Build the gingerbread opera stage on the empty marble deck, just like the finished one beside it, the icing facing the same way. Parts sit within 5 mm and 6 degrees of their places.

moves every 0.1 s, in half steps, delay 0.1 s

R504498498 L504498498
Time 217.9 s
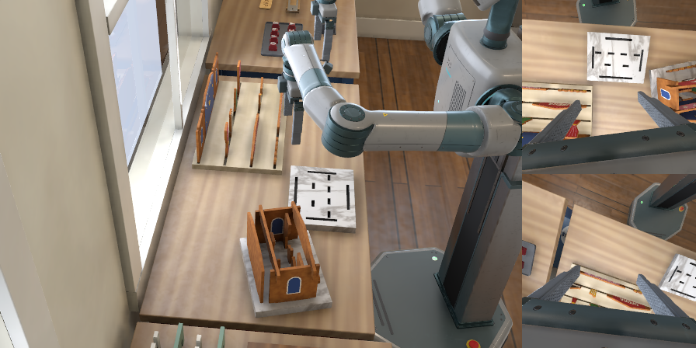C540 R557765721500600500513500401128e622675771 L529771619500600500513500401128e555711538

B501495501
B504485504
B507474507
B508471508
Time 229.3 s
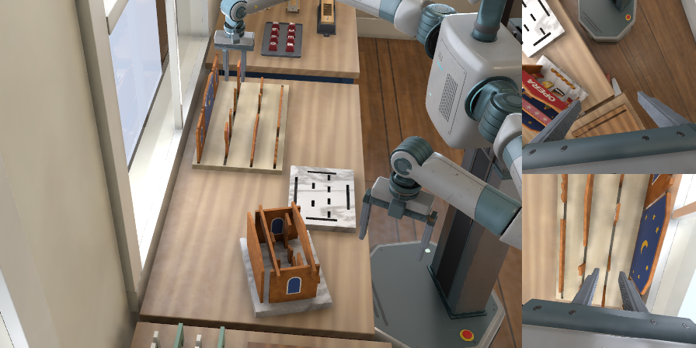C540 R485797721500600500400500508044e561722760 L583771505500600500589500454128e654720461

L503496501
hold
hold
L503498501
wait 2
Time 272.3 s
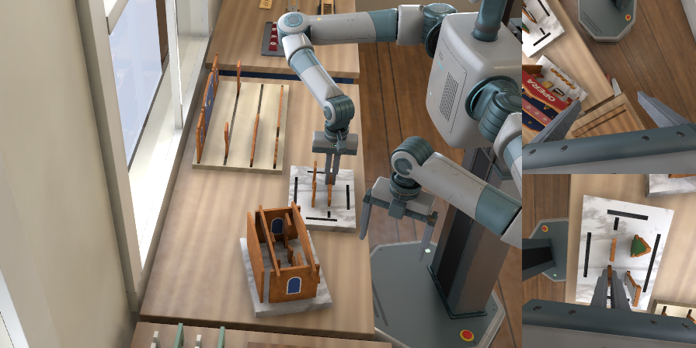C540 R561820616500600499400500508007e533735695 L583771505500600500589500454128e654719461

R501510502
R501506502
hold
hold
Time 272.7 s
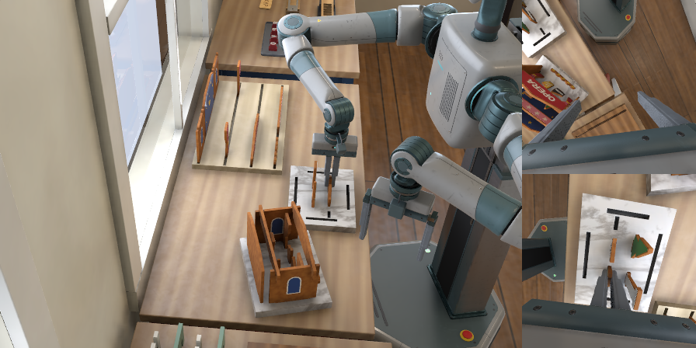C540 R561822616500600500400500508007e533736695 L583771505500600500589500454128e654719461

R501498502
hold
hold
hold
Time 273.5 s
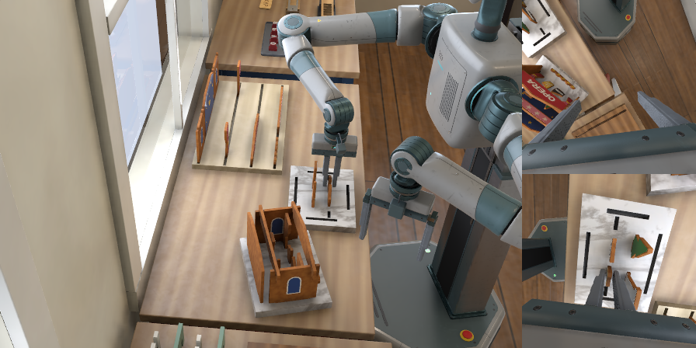C540 R561822616500600500400500508017e533736695 L583771505500600500589500454128e654719461

R502496504
R504488503
R504470503500500500528
R503440501
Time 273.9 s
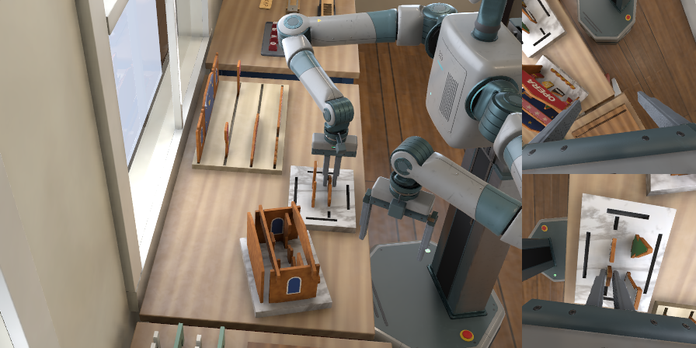C540 R561821616500600500400500508016e533736695 L583771505500600500589500454128e654719461

R500410504
R498386510
R490380523
R480392544
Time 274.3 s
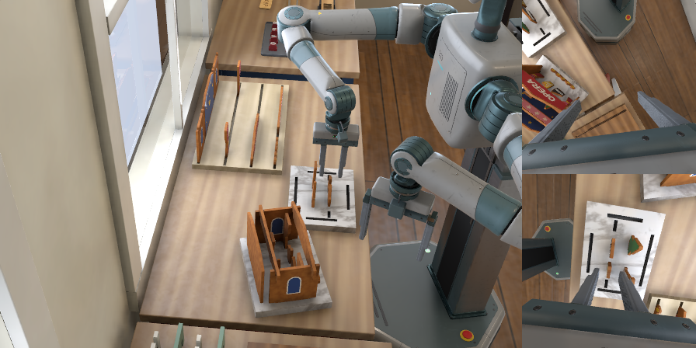C540 R561812616500600500400500508044e532728696 L583771505500600500589500454128e654719461

R465418570e513438581
R448450599e523458612
R437474621
R429488636
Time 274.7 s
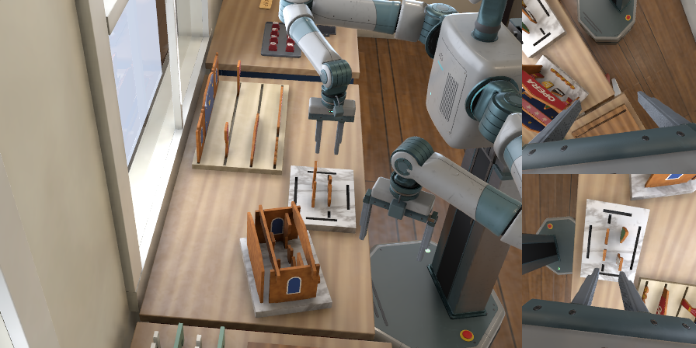C540 R556795626500600500400500508044e534717708 L583771505500600500589500454128e654719461

R426496643
R423498646
R423500646e569498636
R423500646
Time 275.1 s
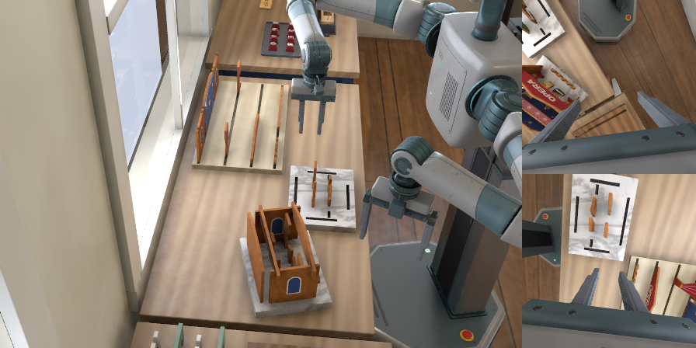C540 R545793645500600499400500508044e542717733 L583771506500600500589500454128e654719461

R423498646
R422498644
R423498646
R423500646
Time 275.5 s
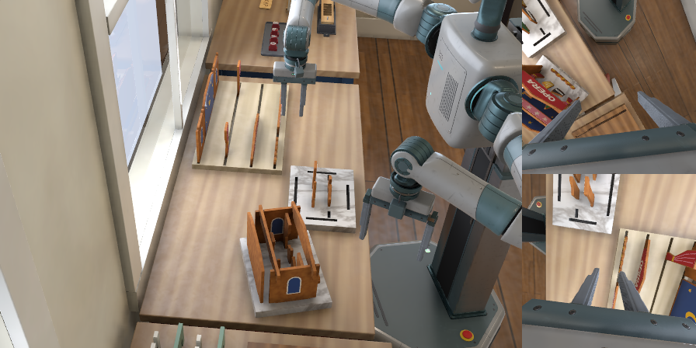C540 R531793671501600499400501508044e554717753 L583771505500600500589500454128e654719461

R423498646e566502570
R423498646e556500556 Le496498500
R422498644e549502547
R422498644e543502539
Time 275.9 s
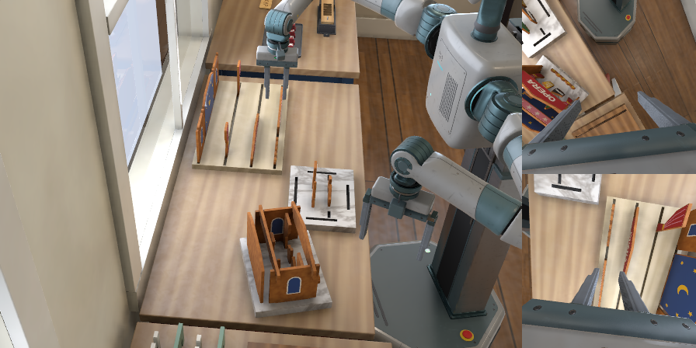C540 R518794694501600499400501508044e566718765 L583771506500600500589500454128e654720461

R423500646e533502528
R422500644
R422498644
R424498644
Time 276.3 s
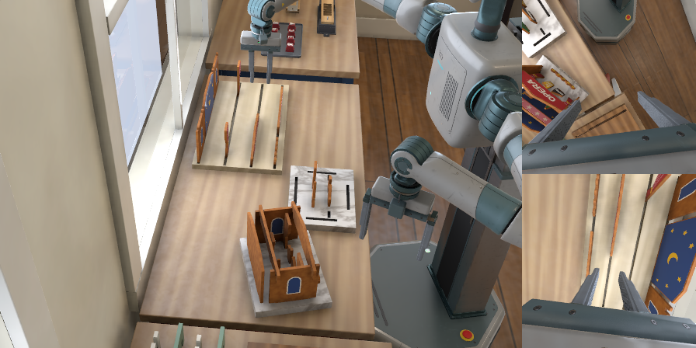C540 R505794718501600499400501508044e572719771 L583771506500600500589500454128e654719461

R425500638
R433502623
R444502601
R460504570
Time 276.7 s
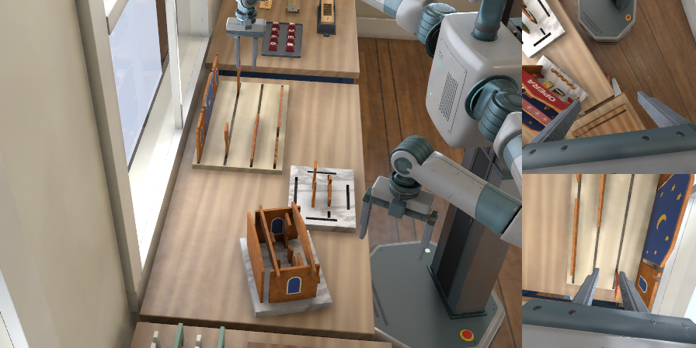C540 R493794740501600499400501508044e573720771 L583771506500600500589500454128e654719461

R476504544
R489502522
hold
hold
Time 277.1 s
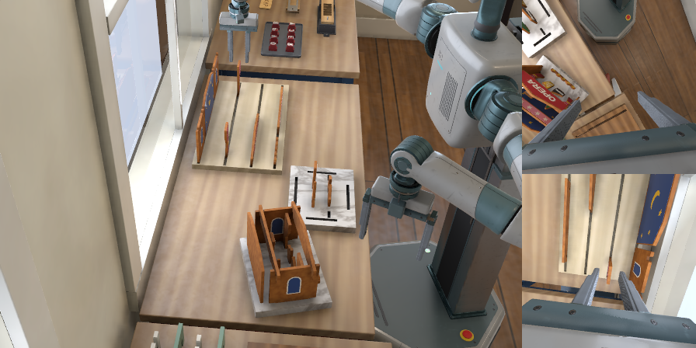C540 R488795750501600499400501508044e571721770 L583771506500600500589500454128e654719461

hold
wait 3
R501498497
hold
R501498497
